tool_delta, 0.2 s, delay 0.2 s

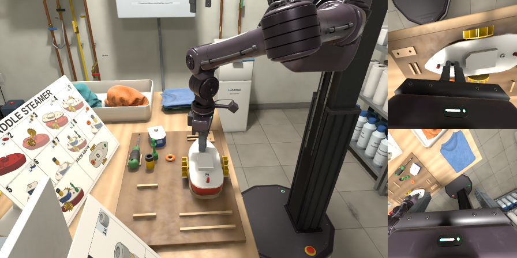R 26 178 1106, 0 100 0, 47 0 88, 110. L 27 532 743, 0 100 0, -20 0 -98, 10. Base. Camera 615, 0 53 85, 100 0 0

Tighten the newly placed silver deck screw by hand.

R500500500 L502500501501500595490 B500500500
